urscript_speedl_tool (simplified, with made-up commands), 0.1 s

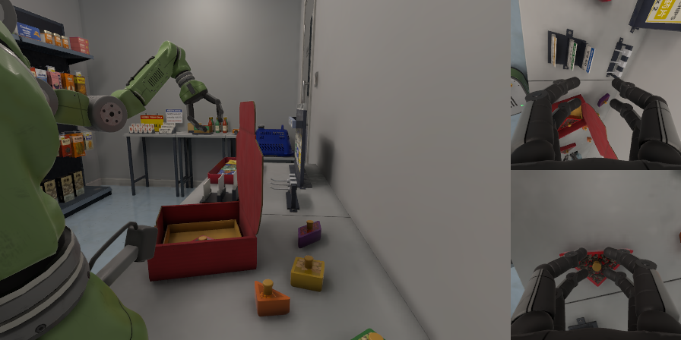R -105 243 158, 7 97 23, 95 0 -30, 24, tips 18 -20 147, 18 20 147, -18 20 146, -18 -20 147. L -147 55 940, 52 85 -10, 85 -50 17, 46, tips 18 31 146, 18 -31 146, -18 -31 146, -18 31 146. Base. Camera 1083, 0 23 97, 100 -1 0

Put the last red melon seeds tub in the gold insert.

right: speedl(in_tool([-0.010, 0.003, 0.074, 0.00, 0.00, 0.00]), a=5)
right: rq_move(206)
right: set_thumb([0.000, 0.000, 0.000])
right: set_index([0.000, 0.000, 0.000])
right: set_middle([0.000, 0.000, 0.000])
right: set_ring([0.000, 0.000, 0.000])
left: speedl(in_tool([0.000, 0.000, 0.000, 0.00, 0.00, 0.00]), a=5)
left: rq_move(163)
left: set_thumb([0.000, 0.000, 0.000])
left: set_index([0.000, 0.000, 0.000])
left: set_middle([0.000, 0.000, 0.000])
left: set_ring([0.000, 0.000, 0.000])
set_base([0.000, 0.000, 0.00])
